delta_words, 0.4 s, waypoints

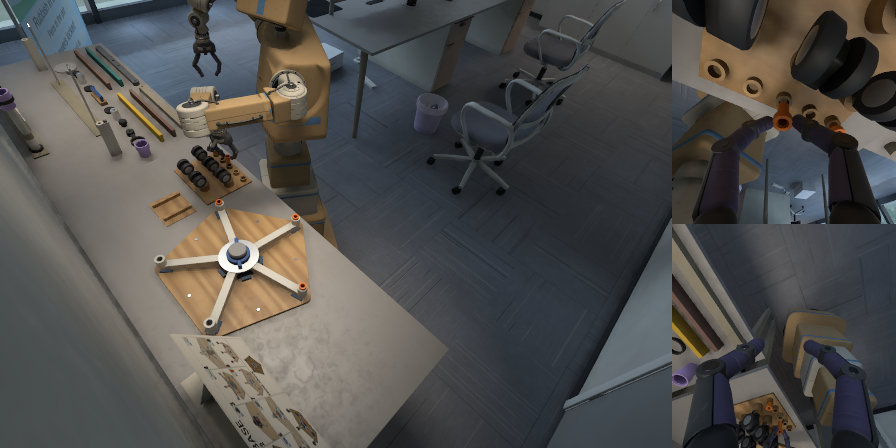R -500 878 1585, 0 100 0, 95 0 32, 46, tips 0 -31 146, 0 31 147. L -357 1001 1170, 5 98 20, -96 0 26, 19, tips 0 17 146, 0 -19 146. Base. Camera 1067, 7 76 64, 100 -9 0

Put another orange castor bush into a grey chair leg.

R right 1 tipaway 0 close 1t500500500i500500500 L left 14 up 75 near 61 tipnear 2 ccw 13 tipright 1 close 15t500496498i500507499 B500500499
